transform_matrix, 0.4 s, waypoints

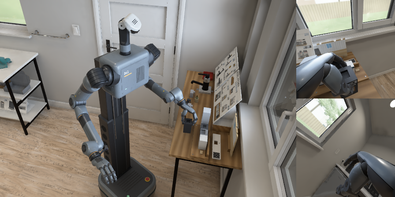R 401 -441 1074, 70 -13 -70, 69 -13 71, 63, tips 17 7 124, 27 86 125, 6 86 125, -16 86 121. L 409 235 1040, 28 -38 -88, -82 -57 -2, 47, tips 16 -13 124, 26 -76 125, 6 -76 124, -15 -76 121. Base. Camera 1099 -911 2240, -54 58 -61, 72 69 2
right matrix: 0.181 0.692 0.699 0.401 0.984 -0.129 -0.127 -0.441 0.002 0.711 -0.704 1.074; gripper: 0.063; thumb: 0.017 0.007 0.124; index: 0.027 0.086 0.125; middle: 0.006 0.086 0.125; ring: -0.016 0.086 0.121
left matrix: 0.492 -0.824 0.282 0.409 -0.732 -0.566 -0.378 0.235 0.471 -0.020 -0.882 1.040; gripper: 0.047; thumb: 0.016 -0.013 0.124; index: 0.026 -0.076 0.125; middle: 0.006 -0.076 0.124; ring: -0.015 -0.076 0.121
base: 0.000 0.000 0.000

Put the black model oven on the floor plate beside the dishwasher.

right matrix: 0.180 0.692 0.699 0.401 0.984 -0.129 -0.127 -0.441 0.002 0.711 -0.704 1.074; thumb: 0.017 0.006 0.124
left matrix: 0.454 -0.852 0.260 0.478 -0.758 -0.523 -0.389 0.177 0.468 -0.021 -0.884 1.022; gripper: 0.032; thumb: 0.018 -0.036 0.120; index: 0.025 -0.064 0.122; middle: 0.006 -0.069 0.123; ring: -0.015 -0.073 0.120
